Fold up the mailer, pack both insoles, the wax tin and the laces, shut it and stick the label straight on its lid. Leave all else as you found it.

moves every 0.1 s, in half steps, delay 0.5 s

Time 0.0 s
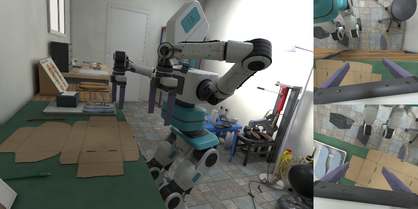C516 R450584502500600500546500411128e442532575 L506570427500600500547500411128e577497404

hold
R500494500 L500494500
R500482500e500482500 L500482500e500482500
R500464500e500464500 L500464500e500464500
R500452500e500456500 L500452500e500456500
R500452500e500456498 L500450500e502456502
R500458500e500458500 L500458500e500458502
R500460500e500460500 L500462500e500460500
R500464500e500462500 L500466500e500462498
R500476500e500468502 L500476500e499468496
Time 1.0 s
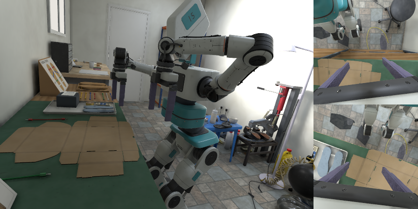C516 R450576502500600500546500411128e442526575 L506562427500600500547500411128e578490404

hold
hold
hold
hold
hold
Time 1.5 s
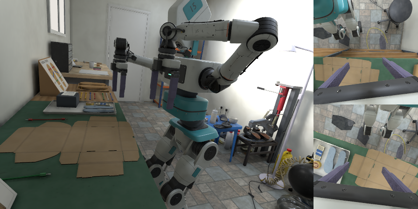C516 R450567502500600500546500411128e442517575 L506553427500600500547500411128e578481404

hold
L497500495500500502500
L491500491497502506500
L485502482497504510500
L477502474494506513500e514502498
L471502465491510519500e520502501
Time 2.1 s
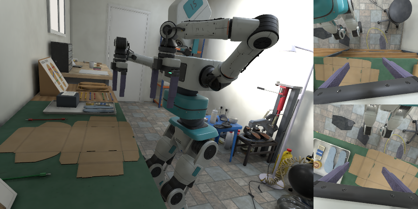C516 R450566502500600500546500411128e442515575 L506552427500600500547500411128e577479404

L463500460489512523500e525508496
L458498453486514526500e527512494
L456496445483518530500e531514494
L452490442481522532500e535516495
L448484440477524535500e535522493
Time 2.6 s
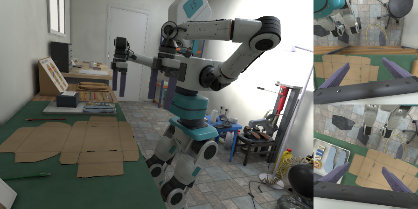C516 R450566502500600500546500411128e442515575 L502553423491600496543500410128e580480403

L446476440470528536500e537524493
L446468443466532537500e537526493
L446460452462536537500e537530493
L449454460454542536500e537530495
L453448473448546535500e537532495
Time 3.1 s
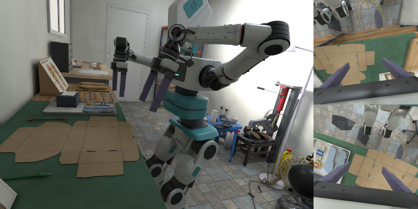C516 R450566502500600500546500411128e442515575 L490551408463592486527496404128e589485401

L457444490442550534500e535534495
L462440509436552535500e533536497
L467436530430554534500e533540495
L475422543424554535500e529540496
L485410550414554538500e527536498
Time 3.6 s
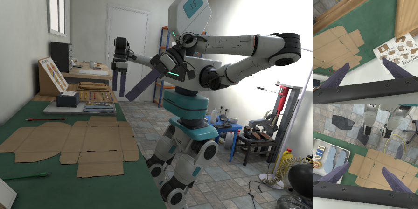C516 R450566502500600500546500411128e442515575 L477543396432569477502470405128e597491400

L497406564405552541500e524536500
L509412578401550542500
L521426590399550544500
L534446598398550546500
L543472603398548548500
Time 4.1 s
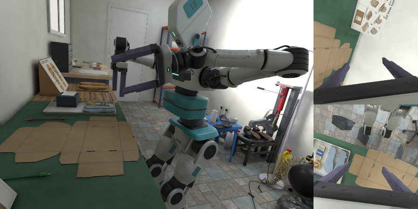C516 R450566502500600500546500411128e442515575 L467525400405530488481417448128e605500399

L551500605396548545500
L556528601397548543500
L559556592399548544500e488544486
L560578575401548542500e482542487
L558596557401550538500
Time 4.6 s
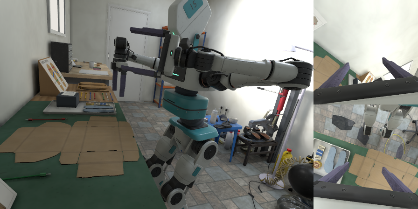C516 R450566502500600500546500411128e442515575 L471503422404495527516411543128e611510399

L555610536404550532500
Re502500500 L550616515409550529500e471530488
L545618495413550526500e470524485
L540614474416550520500e468520485
L535606457419548514500e464516487
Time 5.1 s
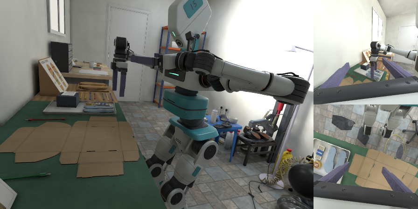C516 R450566502500600500546500411128e442515575 L486513448427507568568496573128e609522396

L531594442424546511500e465512489
L526580431430542508500e469508491
L521566424435540503500e465506491
L518552422439536499500e467502491
L516538421446532496500e469500493
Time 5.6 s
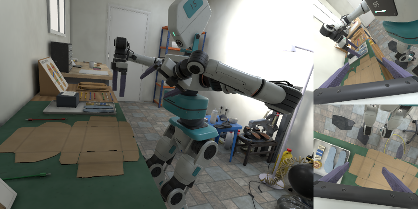C516 R450566502500600500546500411128e442515575 L499545451455554571581558508128e601529393

L515526423450528495500e475498494
L512516429456524494500e479496495
L511508439463520492500e474498496
L508502447467516491500e479496495
L507498454473512494500
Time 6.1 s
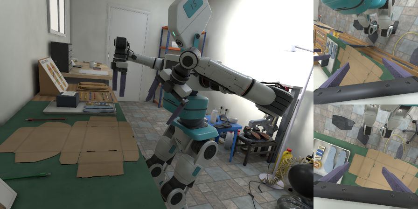C516 R450566502500600500546500411128e442515575 L506565432473589538566546441128e593530390

L508496463479510495500
L506498475484508496500
L502498484490504497500
L501498492
hold
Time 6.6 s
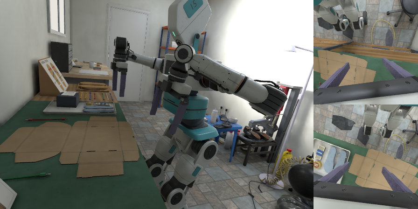C516 R450566502500600500546500411128e442515575 L509569413484599505552513415128e587530389

hold
hold
B500500502
B500500508
B500500516
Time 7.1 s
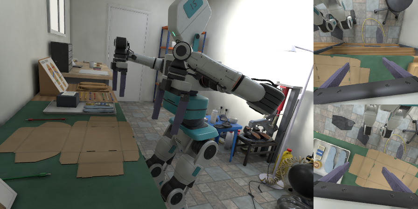C516 R450566502500600500546500411128e442515575 L510569407488599494547500412128e585529389

B500500525
R502500498 B500500533
L502500500 B500500541
B500500548
B500500554
R500500498 B500500560
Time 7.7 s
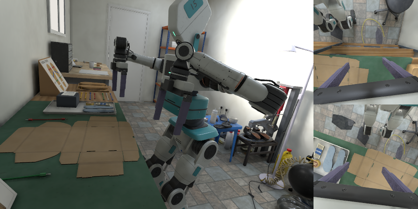C516 R451566499500600500549500413128e441515572 L513568405488599493549500413128e588529389

L502500498 B500500566
B500500571
B500500574
B500500577
B500500580
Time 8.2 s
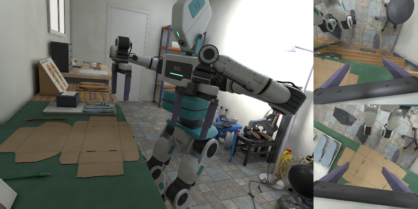C516 R457566482500600500562500422128e435515552 L534568400489599491563500422128e610529396

B500500581
B500500581
B500500580
B500500578
B500500576
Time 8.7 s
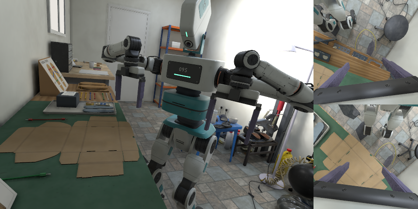C516 R475566453500600500583500444128e433515509 L573568398492599489583500445128e651529421

B500500573
B500500569
B500500563
B500500558
L498500500 B500500552
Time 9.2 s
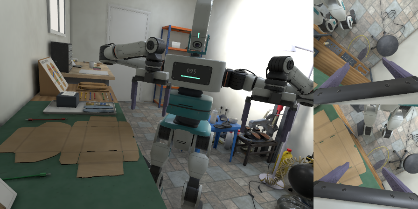C516 R501566431500600500596500472128e444515472 L611568409496599487596500473128e677529454

B500500545
R498500500 B500500537
B500500529
B500500521
B500500513
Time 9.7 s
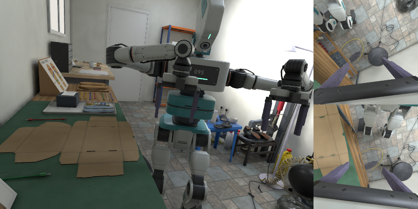C516 R523566420500600500600500495128e456515450 L636568424499599486600500495128e689529479

R498500500 L498500498 B501500505
B510500498
B525500494
B540500491
B550499489
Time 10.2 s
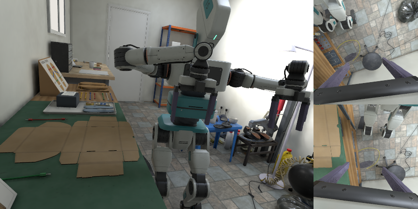C516 R537566417500600500600500508128e467515438 L648569435501599486600500509128e694529497

B553499488
B551500489
B543500491
B531500493
R499498504 B515500496
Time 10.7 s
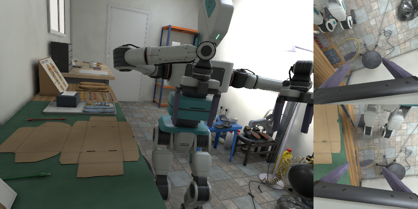C516 R537566407500600500600500507128e467515429 L648568425501599486600500508128e694529486

B503500497
B498500492
B498500484
B500500475
B501500468
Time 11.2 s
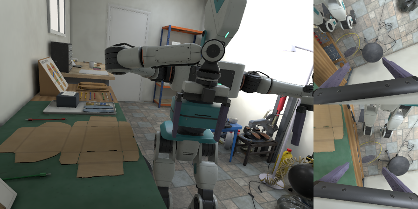C516 R535567382500600500600500504128e465515407 L646569395500599487600500504128e695529455

R498500500 L498500500 B501500460
B500500454
L498500500 B500500448
B500500442
B500500436
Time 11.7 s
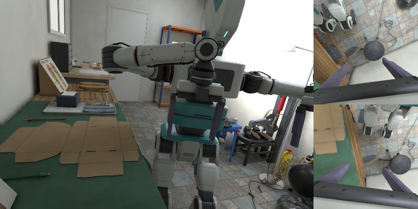C516 R529566384500600500600500499128e461515411 L642569391500599486600500499128e693529449

B500500431
R500500502 L498500500 B500500427
B500500424
B500500422
B500500420
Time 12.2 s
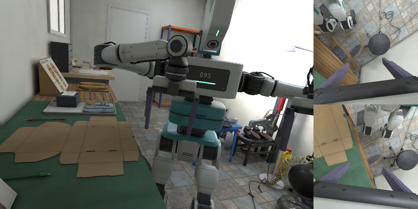C516 R510566391500600500598500480128e448515431 L622569378497599487598500481128e683529424

B500500419
B500500419
B500500419
B500500420
B500500422
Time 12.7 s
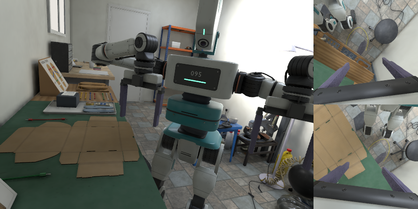C516 R482566412500600500587500451128e435515473 L584569364493599488587500451128e653529386

B500500425
B500500428
B500500432
B500500437
B500500442
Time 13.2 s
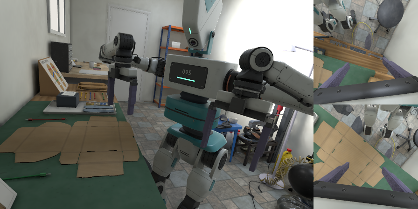C516 R462566439500600500568500426128e436515512 L544569363490599491568500427128e617529363

B500500448
B500500455
L502500498 B500500462
B500500469
R500500498 B500500477
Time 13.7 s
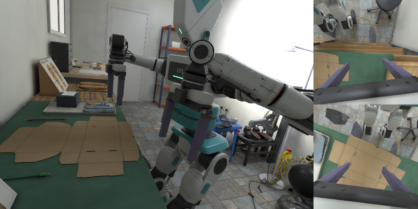C516 R453566464500600500548500412128e443515537 L514569370488599494549500413128e589529354

B500500485
L502500498 B500500492
hold
hold
hold
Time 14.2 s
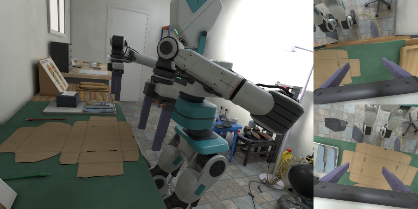C516 R450566482500600500533500406128e453515556 L496569379487599496533500406128e567529351

hold
R460522512499502506460 L446518508500502502460
R418542522496502512460 L394536517499504506460
R401552528496504514460 L373546522497504506460
R405550526496504514460 L376544520497504506500
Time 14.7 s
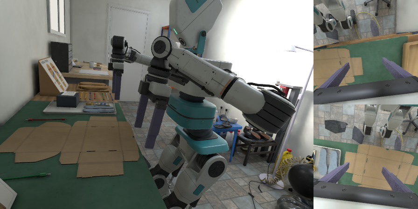C516 R450566485500600500530500405128e455515559 L493569381487599496531500405128e563529351

R407548525496504516460 L376542518497504508460
R405552526496504516460 L374544518497504510460
R409558525496504516460 L376546520497504510460
R418562522496502516460 L384552519499504510460
R441566516496502512473 L411562513499502508467
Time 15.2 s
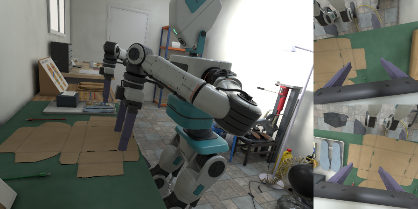C516 R431576491491600498528500404088e456520564 L468577385484599496528500404092e542535355

R466566509497502510500 L444570508497502506500
R485554504 L471560504
R496536499 L490544501
R500518498 L498522500
hold
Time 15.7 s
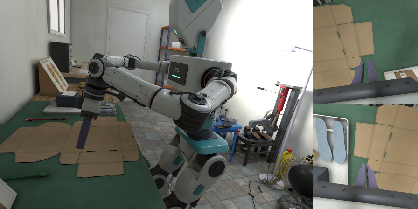C516 R409593497479598495525500403000e456528568 L437591390479598495525500403000e521541367

L500500500
hold
R500504500 L500506500
R502524500 L500524502
R504544499 L500542502
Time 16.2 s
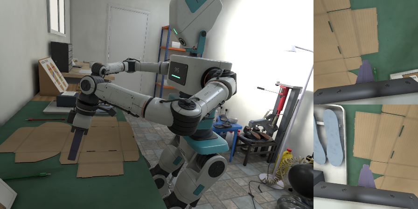C516 R407602497477597494525500403000e457532568 L434601390477597494524500403000e520545369

R505540497 L502540502
R504524499 L504526503
R510508497 L509510507
R517504496 L513502510
R515504492500498500500 L521502507500498500500
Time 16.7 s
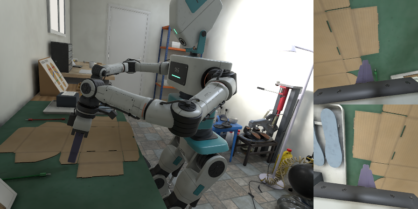C516 R407607497477597494524500403000e457534568 L434606391477597494524500403000e520547369

R514504490500496498500 L530504500502496500500
R514504486500492498500 L541504496502492498500
R517504482500490498500 L548504493500490498500
R514504484500492498500 L539504494500492498500
R512498488500494498500 L531498496
